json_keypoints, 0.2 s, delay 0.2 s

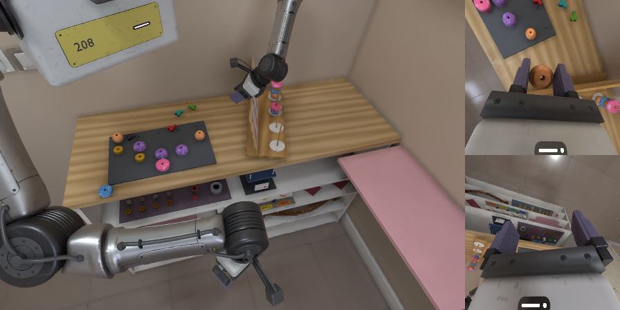R 506 -42 1082, 0 0 -100, 0 -100 0, 94. L 70 370 1087, -59 -32 -74, -48 88 0, 42. Base. Camera 630 -195 1679, -46 45 -76, 69 73 1
{"right": {"points": [506.3, -42.5, 1201.5, 506.3, 14.6, 1081.6, 506.4, -99.4, 1081.5]}, "left": {"points": [140.3, 407.9, 1176.6, 55.1, 396.6, 1087.3, 84.3, 342.5, 1087.4]}, "base": [0.0, 0.0, 0.000]}

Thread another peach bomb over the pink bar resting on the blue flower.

{"right": {"points": [506.3, -42.7, 1201.4, 506.3, 14.3, 1081.4, 506.4, -99.7, 1081.4]}, "left": {"points": [136.1, 530.6, 1175.1, 53.6, 508.6, 1085.9, 87.2, 460.3, 1086.0]}, "base": [-0.1, -0.1, 0.000]}
